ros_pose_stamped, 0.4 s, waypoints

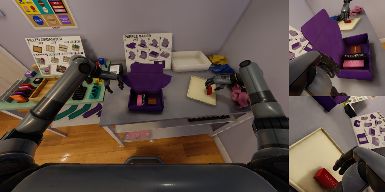R 611 -507 52, 21 -8 -97, 40 91 1, 40, tips 17 19 124, 26 75 125, 6 76 125, -15 76 121. L 514 173 150, -14 -9 -99, -55 84 0, 47, tips 17 -15 123, 26 -78 124, 6 -79 125, -15 -79 121. Base. Head 0 53. Camera 125 0 591, 61 0 -80, 0 -100 0
right_pose: {position: {x: 0.6109, y: -0.5074, z: 0.0516}, orientation: {x: 0.206, y: 0.972, z: -0.019, w: 0.111}}
right_gripper: {position: 0.0402}
right_thumb: {thumb_x: 0.0168, thumb_y: 0.0188, thumb_z: 0.1239}
right_index: {index_x: 0.0261, index_y: 0.0753, index_z: 0.1251}
right_middle: {middle_x: 0.0056, middle_y: 0.0757, middle_z: 0.1251}
right_ring: {ring_x: -0.0152, ring_y: 0.0757, ring_z: 0.1213}
left_pose: {position: {x: 0.5138, y: 0.1726, z: 0.1495}, orientation: {x: 0.285, y: -0.955, z: 0.023, w: 0.083}}
left_gripper: {position: 0.0466}
left_thumb: {thumb_x: 0.0171, thumb_y: -0.0153, thumb_z: 0.1234}
left_index: {index_x: 0.0264, index_y: -0.0780, index_z: 0.1245}
left_middle: {middle_x: 0.0056, middle_y: -0.0788, middle_z: 0.1247}
left_ring: {ring_x: -0.0154, ring_y: -0.0785, ring_z: 0.1213}
base: {forward: 0.0000, left: 0.0000, turn_left: 0.000}
head: {pan: 0.000, tilt: 0.919}

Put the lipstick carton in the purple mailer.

right_pose: {position: {x: 0.6112, y: -0.5058, z: 0.0236}, orientation: {x: 0.206, y: 0.972, z: -0.019, w: 0.111}}
right_gripper: {position: 0.0412}
right_thumb: {thumb_x: 0.0169, thumb_y: 0.0179, thumb_z: 0.1239}
right_index: {index_x: 0.0265, index_y: 0.0759, index_z: 0.1251}
right_middle: {middle_x: 0.0056, middle_y: 0.0763, middle_z: 0.1250}
right_ring: {ring_x: -0.0156, ring_y: 0.0763, ring_z: 0.1213}
left_pose: {position: {x: 0.5139, y: 0.1728, z: 0.1497}, orientation: {x: 0.285, y: -0.955, z: 0.023, w: 0.083}}
left_gripper: {position: 0.0460}
left_thumb: {thumb_x: 0.0170, thumb_y: -0.0152, thumb_z: 0.1234}
left_index: {index_x: 0.0261, index_y: -0.0775, index_z: 0.1245}
left_ring: {ring_x: -0.0153, ring_y: -0.0786, ring_z: 0.1212}
